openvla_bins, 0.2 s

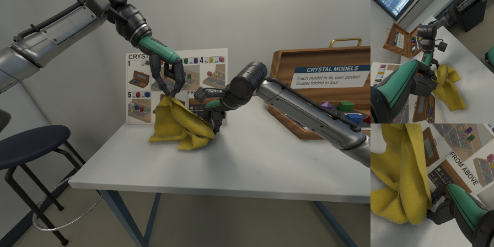R 97 21 449, 4 84 54, -29 -51 81, 23, tips 15 30 123, 24 67 125, 6 67 125, -10 40 65, -22 39 59. L -46 -90 353, 3 86 51, -100 1 4, 0, tips 16 -42 122, 23 -58 124, 6 -56 124, -10 -43 56, -22 -42 51. Base. Head 6 5. Camera 266, -5 -86 -51

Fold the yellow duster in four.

128 128 128 128 128 128 60 128 130 128 128 127 127 128 127 127 128 128 129 128 128 128 128 128 128 128 128 128 0 128 128 128 128 128 128 128 128 128 128 128 128 128 128 128 128 128 128 128 128
